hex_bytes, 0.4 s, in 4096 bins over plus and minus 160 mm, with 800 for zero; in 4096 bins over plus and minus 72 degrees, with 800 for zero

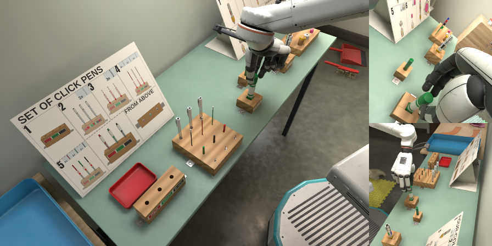R 211 586 669, -2 100 0, 60 1 80, 28, tips 22 42 177, 34 91 178, 9 91 178, -14 57 94, -30 56 84. Camera 733, -4 78 63, 100 5 0

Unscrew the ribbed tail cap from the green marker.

7FD8117FB7FC801D00CBC800800800800800800800800800800800800800800800
